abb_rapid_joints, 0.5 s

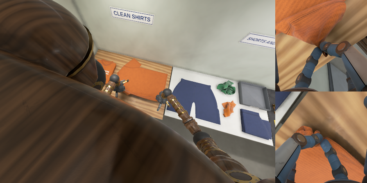R joints 45 28 -112 85 27 -76 -50, 445 -14 876, -1 0 -100, -37 93 0, 0, tips 0 -9 179, 116 0 177, 0 11 179, -116 0 177. L joints -5 -36 25 119 14 -86 95, 243 407 959, 0 0 -100, 37 -93 0, 0, tips 0 10 179, 129 0 171, 0 -10 181, -116 0 177. Torso joints 721. Base. Head 38 70. Camera 75 34 1937, 27 20 -94, 61 -79 0
T_ROB_R: MoveAbsJ [45.2,27.7,-111.5,85.3,26.7,-76.0,-49.6], vmax, fine, tool0;
T_ROB_R: g_MoveTo 0.0;
T_ROB_R: Set_thumb [0.0,-8.7,178.8];
T_ROB_R: Set_index [115.7,0.0,177.2];
T_ROB_R: Set_middle [0.0,10.5,179.0];
T_ROB_R: Set_ring [-115.7,0.0,177.3];
T_ROB_L: MoveAbsJ [-5.2,-35.6,25.1,118.6,14.4,-85.7,94.8], vmax, fine, tool0;
T_ROB_L: g_MoveTo 0.2;
T_ROB_L: Set_thumb [0.0,9.7,179.2];
T_ROB_L: Set_index [129.1,0.0,171.1];
T_ROB_L: Set_middle [0.0,-10.1,180.6];
T_ROB_L: Set_ring [-115.7,0.0,176.9];
Set_torso [720.6];
Set_base [0.0,0.0,0.0];
Set_head [37.6,70.3];

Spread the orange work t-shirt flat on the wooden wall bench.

T_ROB_R: MoveAbsJ [45.2,27.7,-111.6,85.3,26.7,-76.0,-49.6], vmax, fine, tool0;
T_ROB_R: Set_thumb [0.0,15.6,162.1];
T_ROB_R: Set_index [116.0,0.0,177.0];
T_ROB_R: Set_middle [-0.1,-23.3,153.1];
T_ROB_R: Set_ring [-116.0,0.0,177.0];
T_ROB_L: MoveAbsJ [-5.1,-35.8,25.0,118.6,14.5,-85.6,94.8], vmax, fine, tool0;
T_ROB_L: Set_thumb [0.0,-14.7,163.0];
T_ROB_L: Set_index [130.2,0.0,170.1];
T_ROB_L: Set_middle [0.0,27.3,151.5];
T_ROB_L: Set_ring [-115.4,0.0,177.0];
